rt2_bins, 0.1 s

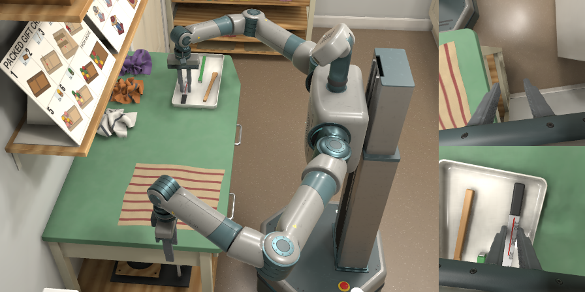R 630 -365 816, -1 0 -100, 100 3 -1, 21. L 538 520 892, 0 0 -100, 1 100 0, 50. Base. Camera 284 1427 2195, 8 -72 -69, -100 -10 -2

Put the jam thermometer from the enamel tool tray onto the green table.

0 128 129 134 128 128 128 219 128 128 128 128 128 128 155 128 128 128
